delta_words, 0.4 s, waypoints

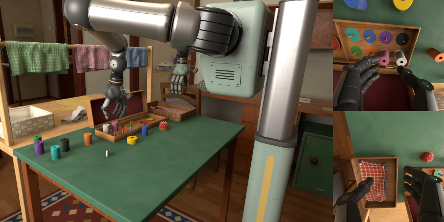R 88 218 1206, 0 100 -1, -52 -1 -85, 69, tips 0 -44 145, 23 43 146, 0 43 147, -23 43 146. L -231 298 964, -13 99 10, -59 1 -81, 39, tips 0 29 145, 23 -27 147, 0 -28 147, -23 -27 147. Base. Camera 389, 1 27 96, 100 -4 0

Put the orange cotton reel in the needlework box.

R near 1 open 1t500500500i500500500m500500500r500500500 L left 74 down 2 near 130 tipnear 5 tipright 8 open 8t500504500i500496500m500496500r500496500 B500500500
